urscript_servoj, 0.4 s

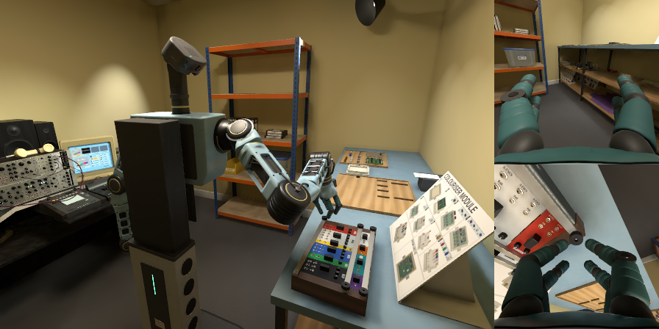R joints -49 42 48 130 51 -88 -52, 286 -492 941, 20 -15 -97, 61 79 0, 23, tips 18 -19 131, 19 20 132, -19 19 131, -19 -20 131. L joints -9 34 -80 37 48 96 89, 205 260 733, 83 -54 10, -55 -83 4, 112, tips 19 66 131, 19 -66 131, -19 -66 131, -19 66 131. Torso joints 767. Base. Camera -649 -614 1401, 85 43 -28, 45 -89 -2
servoj([-0.8513, 0.7312, 0.8303, 2.2667, 0.8900, -1.5438, -0.9141]) # right
rq_move(202) # right
set_thumb([0.018, -0.019, 0.131]) # right
set_index([0.019, 0.020, 0.132]) # right
set_middle([-0.019, 0.019, 0.131]) # right
set_ring([-0.019, -0.020, 0.131]) # right
servoj([-0.1523, 0.5964, -1.3889, 0.6513, 0.8352, 1.6780, 1.5471]) # left
rq_move(0) # left
set_thumb([0.019, 0.066, 0.131]) # left
set_index([0.019, -0.066, 0.131]) # left
set_middle([-0.019, -0.066, 0.131]) # left
set_ring([-0.019, 0.066, 0.131]) # left
set_torso([0.767])
set_base([0.000, 0.000, 0.0000])

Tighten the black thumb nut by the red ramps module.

servoj([-0.8528, 0.7131, 0.8755, 2.1597, 1.1481, -1.4776, -1.9891]) # right
set_thumb([0.018, -0.019, 0.132]) # right
servoj([-0.1530, 0.6003, -1.3887, 0.6584, 0.8353, 1.6758, 1.5444]) # left
set_base([0.000, 0.000, -0.0001])
